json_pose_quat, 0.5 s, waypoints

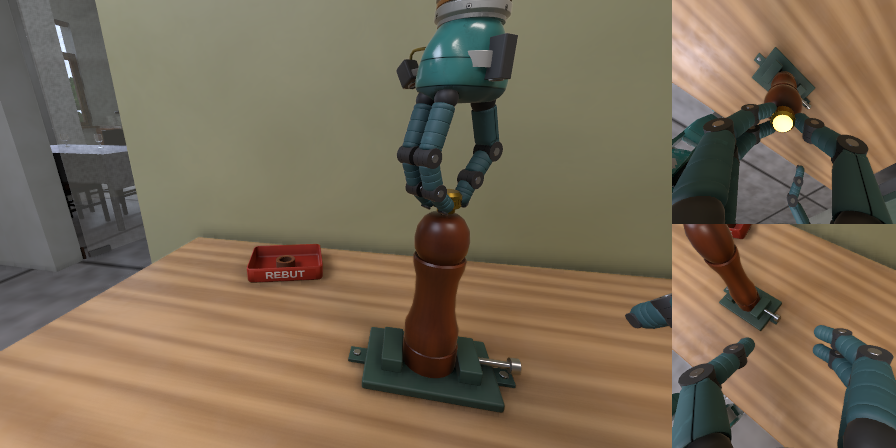R 473 -148 163, 47 46 -75, 70 -72 0, 66, tips 0 -42 146, 12 41 146, -12 41 146. L 520 27 219, -1 0 -100, 73 -68 -1, 17, tips 0 18 145, 12 -16 146, -12 -16 146. Base. Head 20 19. Camera 196 31 293, 89 32 -33, 34 -94 0
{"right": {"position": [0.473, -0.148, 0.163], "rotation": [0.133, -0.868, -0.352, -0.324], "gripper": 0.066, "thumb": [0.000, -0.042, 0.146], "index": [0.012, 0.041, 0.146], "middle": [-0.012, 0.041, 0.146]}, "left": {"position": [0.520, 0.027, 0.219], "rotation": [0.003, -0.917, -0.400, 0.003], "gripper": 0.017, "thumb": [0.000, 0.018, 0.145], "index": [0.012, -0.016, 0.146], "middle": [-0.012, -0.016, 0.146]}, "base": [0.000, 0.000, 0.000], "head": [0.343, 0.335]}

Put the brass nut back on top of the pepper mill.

{"right": {"position": [0.474, -0.147, 0.163]}, "left": {"position": [0.521, 0.028, 0.218], "rotation": [0.004, -0.936, -0.353, 0.002], "gripper": 0.024, "thumb": [0.000, 0.022, 0.145], "index": [0.012, -0.020, 0.146], "middle": [-0.012, -0.020, 0.146]}}
